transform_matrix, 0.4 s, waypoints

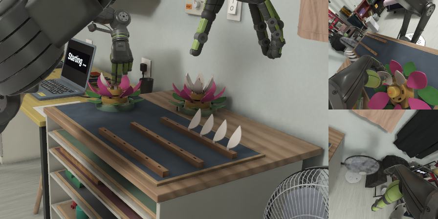R 421 -380 386, 0 -1 -100, 100 0 0, 96, tips 15 -12 123, 21 106 124, 4 106 125, -13 107 122, -28 104 102. L 297 518 122, -2 9 -100, -1 100 9, 0, tips 15 -42 124, 24 -53 125, 6 -52 125, -10 -43 56, -22 -42 51. Base. Camera 199 -1031 493, 17 94 -29, 99 -17 4
right matrix: 0.000 1.000 0.003 0.421 1.000 0.000 -0.006 -0.380 -0.006 0.003 -1.000 0.386; gripper: 0.096; thumb: 0.015 -0.012 0.123; index: 0.021 0.106 0.124; middle: 0.004 0.106 0.125; ring: -0.013 0.107 0.122; little: -0.028 0.104 0.102
left matrix: -1.000 -0.006 -0.022 0.297 -0.008 0.996 0.091 0.518 0.022 0.091 -0.996 0.122; gripper: 0.000; thumb: 0.015 -0.042 0.124; index: 0.024 -0.053 0.125; middle: 0.006 -0.052 0.125; ring: -0.010 -0.043 0.056; little: -0.022 -0.042 0.051
base: 0.000 0.000 0.000

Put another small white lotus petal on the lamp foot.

right matrix: 0.000 1.000 -0.002 0.422 1.000 0.000 -0.001 -0.379 -0.001 -0.002 -1.000 0.386
left matrix: -0.997 -0.078 0.006 0.296 -0.078 0.994 -0.082 0.522 0.001 -0.082 -0.997 0.116; thumb: 0.020 -0.077 0.103; index: 0.019 -0.034 0.115; middle: 0.004 -0.032 0.112
